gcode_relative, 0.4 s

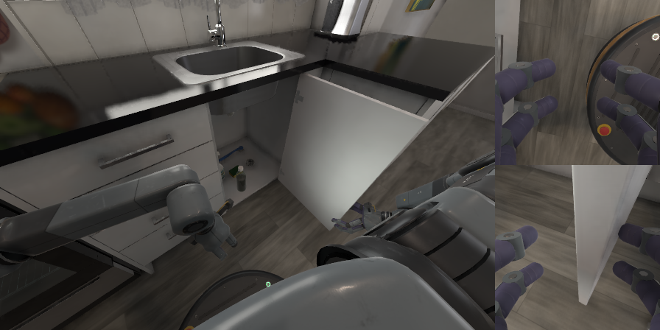R 272 -626 320, 67 47 -58, 58 -81 0, 81, tips 22 -49 175, 22 51 176, -22 49 175, -22 -49 176. L 348 -40 545, 12 -12 -99, -94 -35 -7, 44, tips 22 32 176, 22 -32 176, -22 -31 176, -22 32 176. Camera 122 -36 1106, 62 -31 -72, -45 -89 0

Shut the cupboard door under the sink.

T1 G91 G1 X-0.8 Y76.6 Z-0.7 A-0.1 B-0.1 C-0.1 S79.2
T1 M100 (index) 0.0 -0.1 1.0
T2 G91 G1 X0.0 Y0.0 Z0.0 A0.0 B0.0 C0.0 S44.3
